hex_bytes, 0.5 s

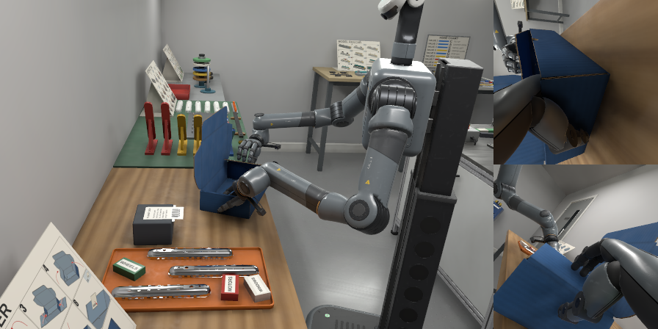R 40 610 1537, -24 65 -72, -19 -76 -62, 58, tips 17 9 124, 27 84 125, 6 84 124, -16 84 121. L -39 670 1280, -69 70 20, -34 -6 -94, 5, tips 16 -23 124, 24 -45 116, 6 -45 112, -13 -44 109. Base. Camera 693, 2 37 93, 100 -5 0

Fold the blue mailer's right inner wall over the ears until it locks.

7F47E889AA4181A7E781880183C8007FE7B48028007BA7FD804793800800800800800800800FFF800800800800800800800800800800800800800800800
